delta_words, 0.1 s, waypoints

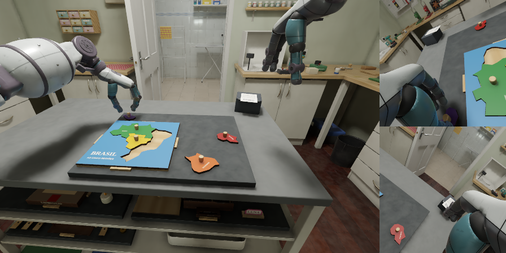R 237 96 466, 0 100 0, -4 0 100, 119, tips 21 -14 152, 30 130 154, 6 130 155. L -271 296 689, 1 100 0, -93 0 -38, 32, tips 21 -32 153, 30 -84 154, 5 -84 154. Camera 374, 0 49 87, 100 0 0

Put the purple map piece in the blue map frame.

R up 1 near 1 tipaway 0 L left 1 away 3 tipaway 0 open 1t500499499i500499500m500499500
